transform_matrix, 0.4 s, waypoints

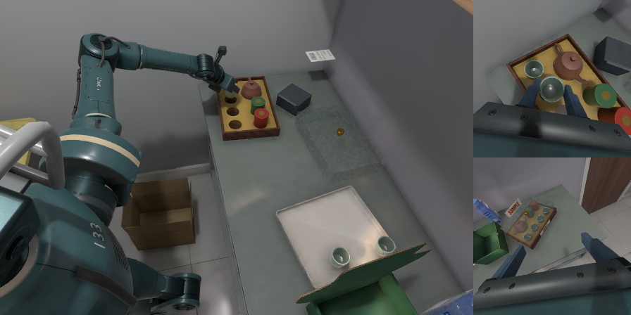R 455 -351 934, 77 2 -63, 3 -100 1, 110. L 268 779 748, 36 53 -77, 83 -56 0, 46. Base. Camera 333 -112 1479, -2 61 -79, 100 7 2
right matrix: 0.633 0.030 0.774 0.455 0.025 -1.000 0.018 -0.351 0.774 0.008 -0.633 0.934; gripper: 0.110
left matrix: 0.427 0.831 0.356 0.268 0.641 -0.556 0.530 0.779 0.638 0.002 -0.770 0.748; gripper: 0.046
base: 0.000 0.000 0.000

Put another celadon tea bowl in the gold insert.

right matrix: 0.633 0.030 0.774 0.455 0.025 -1.000 0.019 -0.351 0.774 0.007 -0.633 0.934
left matrix: 0.426 0.831 0.357 0.267 0.635 -0.556 0.536 0.777 0.644 -0.002 -0.765 0.730; gripper: 0.042
